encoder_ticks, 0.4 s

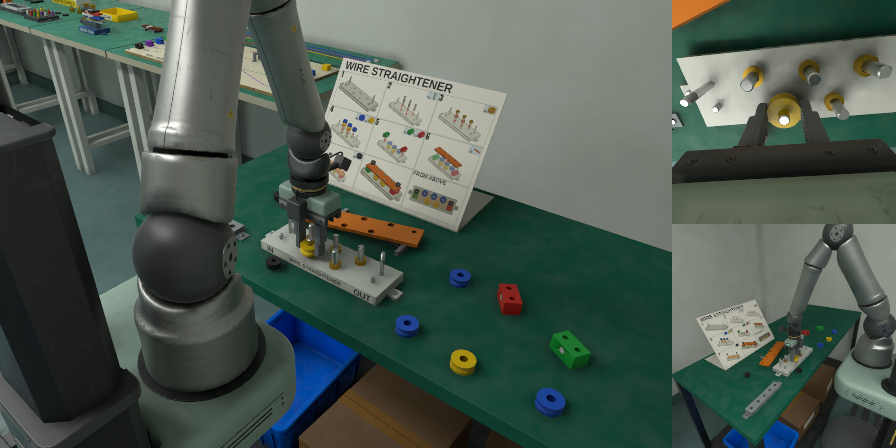R joints -29 26 -12 134 15 21 3, 378 112 44, 0 0 -100, 2 -100 0, 36. Torso joints 483. Base. Camera -244 -451 627, 66 53 -54, 63 -77 1
1715,2340,1909,3578,2220,2288,2084,36,483,0,0,2048

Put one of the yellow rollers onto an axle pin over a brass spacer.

1716,2342,1910,3578,2221,2287,2083,47,483,0,0,2048
